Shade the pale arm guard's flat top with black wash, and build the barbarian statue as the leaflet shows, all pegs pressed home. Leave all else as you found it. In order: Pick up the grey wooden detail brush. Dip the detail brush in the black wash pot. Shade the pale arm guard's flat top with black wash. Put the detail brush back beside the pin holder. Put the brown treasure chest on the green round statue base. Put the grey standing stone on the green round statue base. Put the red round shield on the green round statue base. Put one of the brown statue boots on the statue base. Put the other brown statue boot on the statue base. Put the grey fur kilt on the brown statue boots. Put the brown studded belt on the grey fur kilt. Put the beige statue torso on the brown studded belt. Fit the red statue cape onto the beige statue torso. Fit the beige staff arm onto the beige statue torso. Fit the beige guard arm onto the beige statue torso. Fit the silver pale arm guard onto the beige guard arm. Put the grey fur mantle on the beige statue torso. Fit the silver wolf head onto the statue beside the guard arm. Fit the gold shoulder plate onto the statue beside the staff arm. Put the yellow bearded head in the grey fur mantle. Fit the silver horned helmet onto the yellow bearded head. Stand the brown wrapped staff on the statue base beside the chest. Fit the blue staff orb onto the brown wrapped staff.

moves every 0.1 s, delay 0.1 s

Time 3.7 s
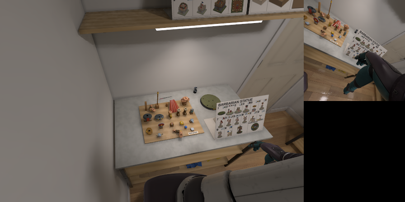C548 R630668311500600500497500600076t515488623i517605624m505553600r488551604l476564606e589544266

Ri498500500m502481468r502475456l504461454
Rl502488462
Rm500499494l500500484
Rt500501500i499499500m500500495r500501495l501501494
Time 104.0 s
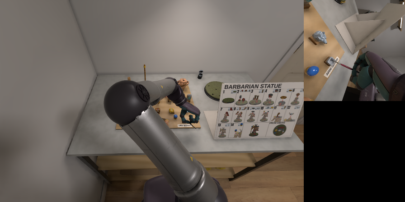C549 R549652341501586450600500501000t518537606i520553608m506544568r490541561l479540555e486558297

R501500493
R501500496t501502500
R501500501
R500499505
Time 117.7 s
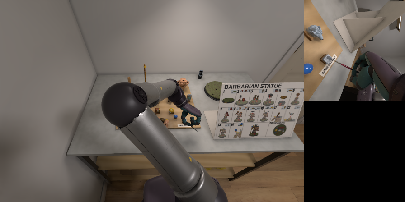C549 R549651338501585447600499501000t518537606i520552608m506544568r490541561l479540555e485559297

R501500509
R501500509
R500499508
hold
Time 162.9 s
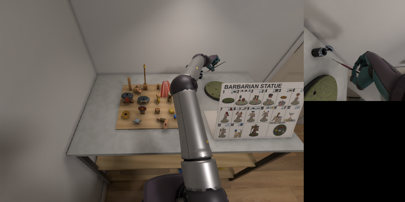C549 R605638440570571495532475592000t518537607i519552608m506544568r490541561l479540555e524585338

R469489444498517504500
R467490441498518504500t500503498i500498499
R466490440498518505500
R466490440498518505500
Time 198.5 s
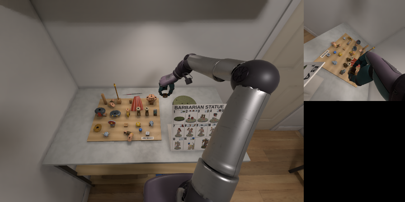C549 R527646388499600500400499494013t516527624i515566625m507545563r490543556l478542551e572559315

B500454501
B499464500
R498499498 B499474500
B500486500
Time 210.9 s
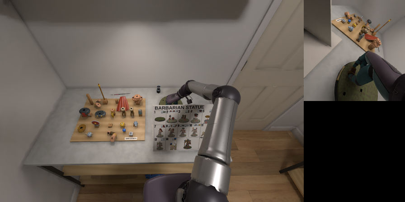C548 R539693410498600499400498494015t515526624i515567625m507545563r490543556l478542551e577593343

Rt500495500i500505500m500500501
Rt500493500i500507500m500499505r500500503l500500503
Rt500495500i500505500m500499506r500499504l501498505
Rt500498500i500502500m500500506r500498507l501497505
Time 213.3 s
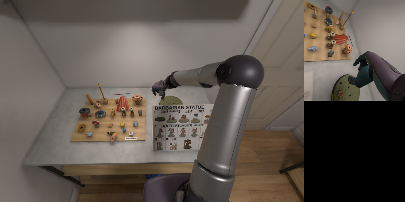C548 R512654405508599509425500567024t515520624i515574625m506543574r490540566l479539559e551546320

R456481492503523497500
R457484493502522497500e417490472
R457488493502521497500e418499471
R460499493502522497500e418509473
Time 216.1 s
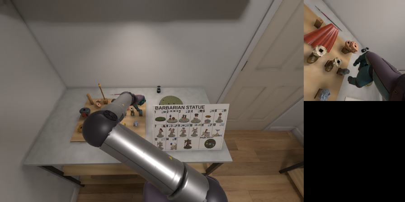C548 R484678401526596497509501600024t515520624i515574625m506543574r490540566l479539559e473578301

R501504499t500502500i500498500
R501508499501500500500t501506499i501495499m500500499
R501515499t500504500i500496500m500501500
R500518499t500505499i500495499m500500499
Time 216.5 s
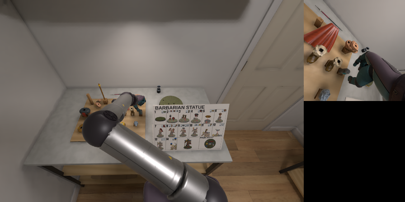C548 R484681401526596497509500600018t516524624i515570625m506543574r490540566l479539559e472580301

R500518499t500511498i501489498m500500497r500500497l500500498
R501515499t500502500i500498500m500500501r499500500l501500500
R501510499t501507499i501493499m500500499r500500499l500500499
R501506499t499494502i499505502m500500502r500500502l500500501
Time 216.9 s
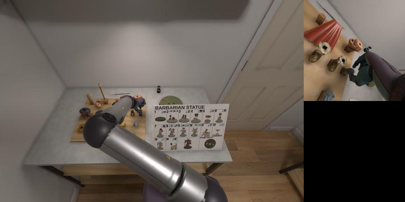C548 R484687401526596497509500600010t515530623i516565624m506543573r490540565l479539559e471584302

Ri499504501
hold
Rt500498500
hold
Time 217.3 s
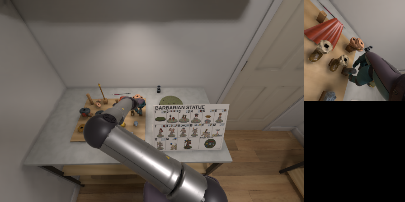C548 R484687401526596498509500600016t515525625i515568625m506543574r490540566l478539559e471585302

hold
hold
Rt500506500i500495500
hold
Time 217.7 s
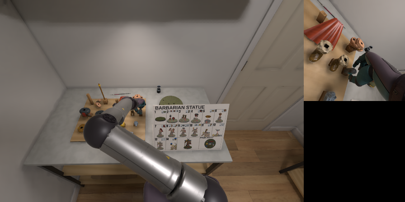C548 R484687401526596498509500600016t515525624i515569625m506543574r490540566l478539559e471585302

Ri500495500
Rt500504500i500495500
Rt500504500i500495500
Rt500504500i501495500
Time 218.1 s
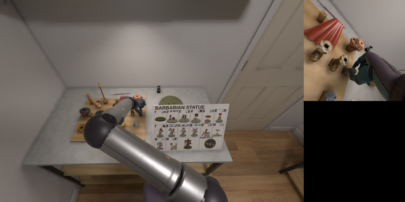C548 R484687401526596498509500600006t515532624i515562626m506543574r490540566l478539559e471585302

Ri501496499
R501500499t501510497i502489496m500500498r500500498l501500499
Rt502517494i503482493m500500497r500500497l501500497
Rt502520492i503481492m500500497
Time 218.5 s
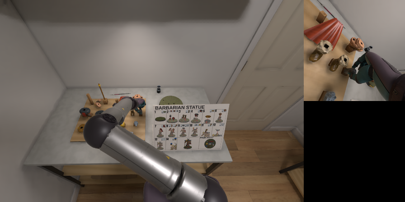C548 R484687401526596498509500600004t515533624i516560625m507544572r490540564l479539558e471585302

Rt502520493i503481493m500500497r500500497
Rt502520493m500500497r500500497l500500498
Rm500500497l500500498
Rm500500497r500500497l500501498
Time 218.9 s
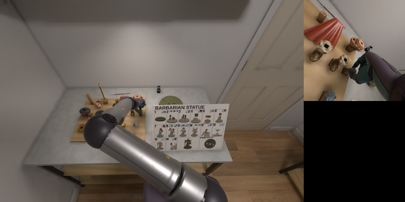C548 R484687401526596498509500600003t515534624i516560625m507544569r490540561l479540555e471585302

R501496499
R501490499m500500497r500501497l500501498
R502482500
R503473500m500500497l500501498
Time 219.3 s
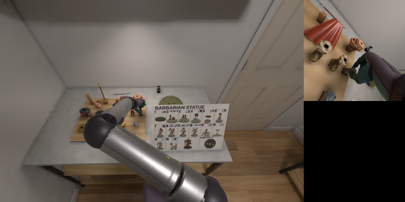C548 R484686401526596498509500600003t515534624i516560625m507544566r490540558l479541553e471583302

R508473504500499501500r500501498l500501498
R516479510
R528488520500499500500m500501499r499501499
R539493530500499500500
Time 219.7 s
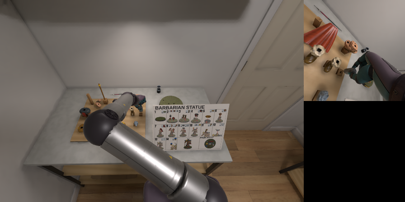C548 R487678403526597498508500600003t515534624i516560625m507544564r490541556l478542551e475577304

R548496537500498500500r499502499
R554496541
R557496542500498500500
R558496543501498500500
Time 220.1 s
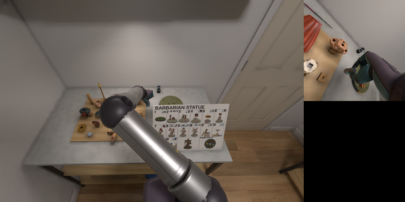C548 R502677416526597498507500600003t515534624i516560625m507545563r490543556l478542551e487575318

R556497541501498500500
R553497538501498501500
R544500532
R534504524
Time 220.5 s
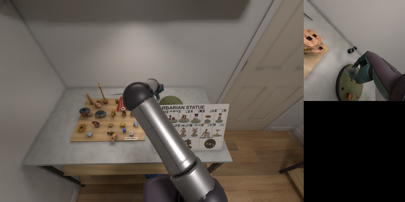C548 R520676430526597499504500600003t515534624i516560625m507545563r490543556l478542551e501576331

R521510515500499500500
R512515507
R505516502
R502513500
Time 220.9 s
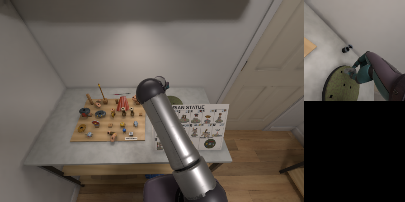C548 R527680435526597499503500600003t515534624i516560625m507545563r490543556l478542551e505580336

R501507500
R501503499
hold
hold
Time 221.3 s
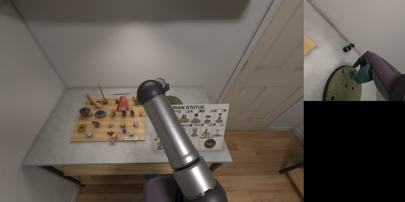C548 R527683435526597499503500600003t515534624i516560625m507545563r490543556l478542551e505581336

hold
hold
R501500499502501500500
R501502498503502500500
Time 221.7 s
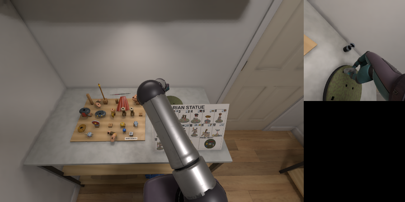C548 R527683435526597499503500600003t515534624i516560625m507545563r490543556l478542551e505581336

R501503498504503499500
R501503498
R501503498502502500500
R501502499501501500500
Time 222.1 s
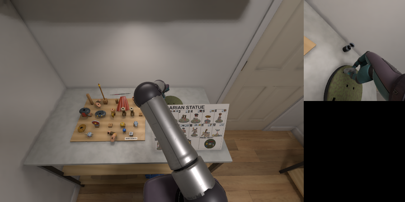C548 R527684435527596502506496600003t515534624i516560625m507545563r490543556l478542551e502583335

R501502499t503520493
R501502499
hold
R501501499
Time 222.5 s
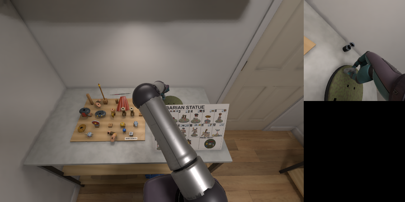C548 R527685435527596502507496600003t515534624i516560625m507545563r490543556l478542551e501584335

R501501499
R501502499
R501503499
R501505499
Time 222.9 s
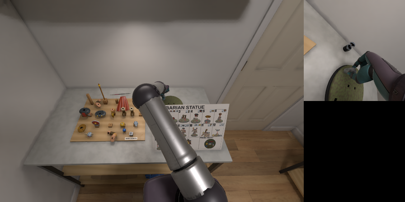C548 R527686435527596502507496600003t515534624i516560625m507545563r490543556l478542551e501585336

R501505499
R501504499
R501503499
R501502499
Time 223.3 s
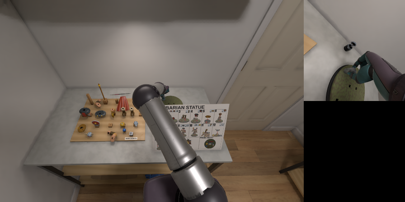C548 R527688435527596502507496600003t515534624i516560625m507545563r490543556l478542551e501586336

R501502499
R501502499
hold
R501499499
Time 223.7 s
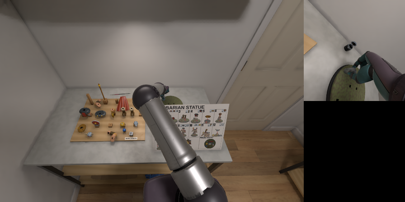C548 R527688435527596502507496600003t515534624i516560625m507545563r490543556l478542551e501586336

hold
hold
hold
hold
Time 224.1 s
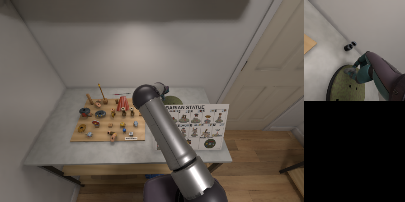C548 R527688435527596502507496600003t515534624i516560625m507545563r490543556l478542551e501586336

hold
Rt502514495i502486495
Rt501504499i501496499
Rt500499500i500501500
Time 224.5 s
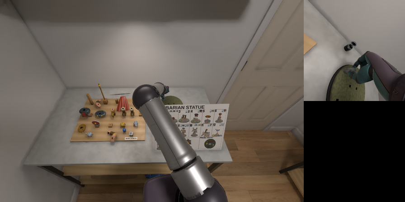C548 R527688435527596502507496600004t515534624i516560625m507545563r490543556l478542551e501586336

Rt500497500i500503500
Rt500495500i499505500m500500501r500500501
Rt500493500i499507500m500501504r500499502l500499501
Rt500495500i499505500m500500505r500498506l501498505
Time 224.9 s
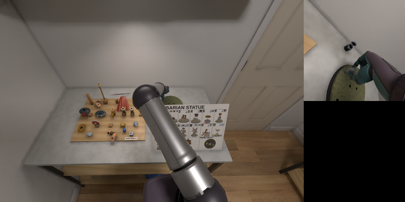C548 R527688435527596502507496600010t515530624i515564626m507545564r490543556l478542551e501586336

Ri500502500m500497506r500499504l500498504
Rm499499506r500498506l501499506
Rr500499505
Rm499501503l501500504
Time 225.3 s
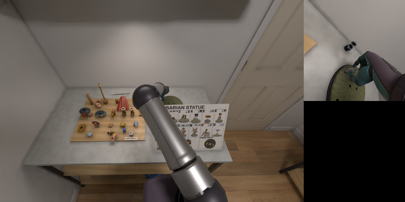C548 R527688435527596502507496600015t515526624i515568626m506543571r490541562l478539557e501586336

Rm500500502
R501498499m500500502r500500501
R501493499
R501486499
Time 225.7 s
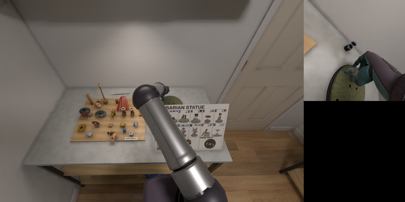C548 R527687435527596502507496600015t515526624i515568626m506544574r490540566l479539559e501585336

R501476499500499502500
R501469498500498504500
R500467498500496510500
R497470496500493515500
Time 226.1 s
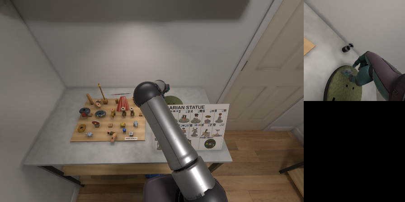C548 R527679435523597503505496600015t515526624i515568626m506544574r490540566l479539559e506577335

R491475494499491519500
R484480492499490521500
R478483491499489522500
R476484490498489523500
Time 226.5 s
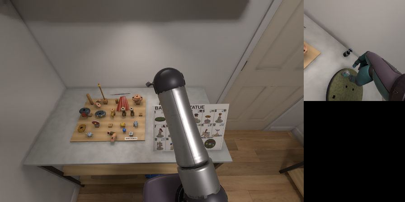C548 R521673432500600502495498600015t515526624i515568626m506544574r490540566l479539559e528565336

R476484490498489523500
R476485490497489523500
R476486491496489522500
R476487491495490522500
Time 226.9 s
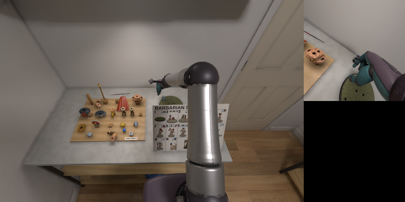C548 R513669429479598498485499599015t515526624i515568626m506544574r490540566l479539559e552564337

R478488492495490521500
R481489492495491519500
R486491494496493515500
R490494495497495510500
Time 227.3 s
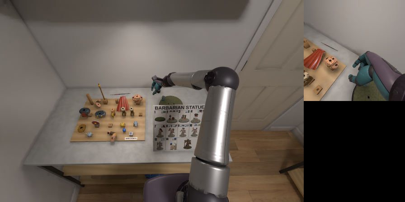C548 R504664426457589488473500596015t515526624i515568626m506544574r490540566l479539559e565571338

R493497497498497506500
R496498498499499504500
hold
hold
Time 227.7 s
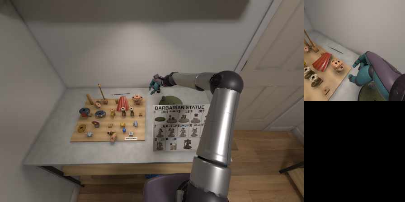C548 R502663426452587485471500596015t515526624i515568626m506544574r490540566l479539559e568573339

hold
hold
hold
hold
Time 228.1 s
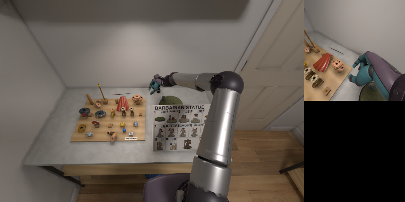C548 R502663426452586485471500596015t515526624i515568626m506544574r490540566l479539559e568573339

hold
hold
B498505500
B494513500
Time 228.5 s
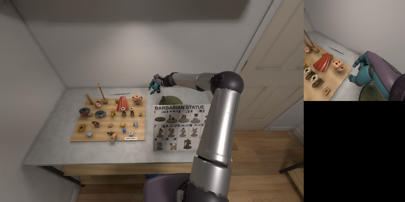C548 R502663426452586485471500596015t515526624i515568626m506544574r490540566l479539559e567573339

R498499498 B489522500
B485531500
B482539499
B479545499
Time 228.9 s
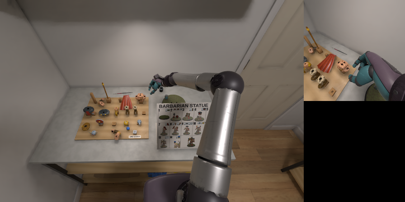C549 R495665421452586486471500596015t515526624i515568626m506544574r490540566l479539559e561575334

B476550500
B473555500
B472559499
B471562499
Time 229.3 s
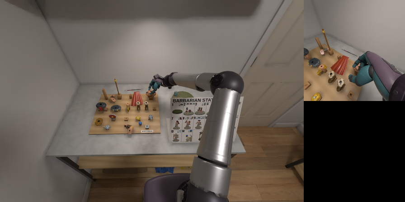C549 R494667419452586486471500596015t515526624i515568626m506544574r490540566l479539559e556577330

B470563499
R500500499 B470563500
B471561500
B472559499
